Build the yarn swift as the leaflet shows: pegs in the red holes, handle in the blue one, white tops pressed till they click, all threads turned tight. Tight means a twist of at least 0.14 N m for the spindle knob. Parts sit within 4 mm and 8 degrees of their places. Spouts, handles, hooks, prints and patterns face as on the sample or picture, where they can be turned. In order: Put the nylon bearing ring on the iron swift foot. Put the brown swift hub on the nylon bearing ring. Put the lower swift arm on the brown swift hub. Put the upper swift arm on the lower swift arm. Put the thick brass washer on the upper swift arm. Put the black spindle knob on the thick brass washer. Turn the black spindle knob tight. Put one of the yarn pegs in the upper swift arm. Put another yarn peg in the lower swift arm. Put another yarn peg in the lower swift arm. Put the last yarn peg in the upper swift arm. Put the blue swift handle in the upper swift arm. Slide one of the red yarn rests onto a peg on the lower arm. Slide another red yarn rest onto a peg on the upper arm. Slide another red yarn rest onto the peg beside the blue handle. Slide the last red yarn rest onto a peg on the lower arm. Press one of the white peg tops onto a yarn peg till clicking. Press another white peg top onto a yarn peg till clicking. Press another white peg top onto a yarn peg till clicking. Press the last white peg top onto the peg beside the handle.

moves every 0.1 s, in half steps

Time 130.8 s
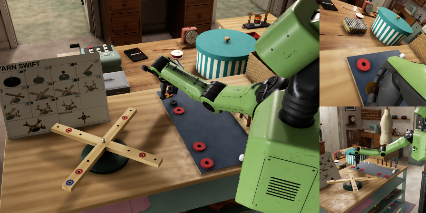C537 R515725559490599490555513582012t517528607i518565607m506545563r489543555e556672488

R478472470493488495500
R464474454491480493500
R458484445489472492500
R454488441487468492500
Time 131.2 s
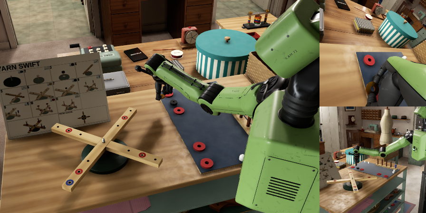C537 R508720550497599483543517589012t517528607i518565607m506545563r489543555e554673486

R454488443489468494500
R454488443490468497500
R454490441490466497500
R454490441492466497500
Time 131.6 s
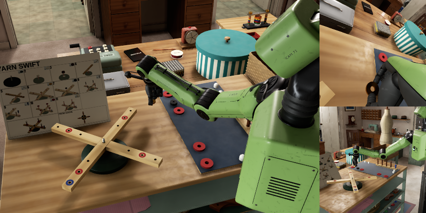C537 R499717537506597476521522595012t517528607i518565607m506545563r489543555e550677482

R454488443494466499500
R454488443496466501500
R454490443496466501500
R454490441496466501500
